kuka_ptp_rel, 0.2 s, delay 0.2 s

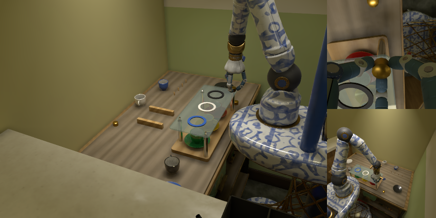R joints -1 20 -48 135 28 34 149, 291 -212 162, 0 0 -100, -79 62 0, 25, tips 0 -21 146, 18 10 146, -18 10 146. Torso joints 575. Base. Camera -21 1014 839, 42 -74 -53, -89 -46 -7

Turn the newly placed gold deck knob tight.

PTP_REL {A1 0.36, A2 -0.11, A3 0.56, A4 -0.05, A5 -0.48, A6 -0.13, A7 -1.78}
GRIP(29.9)
SET_middle({middle_x -1.1, middle_y 0.1, middle_z 0.0})
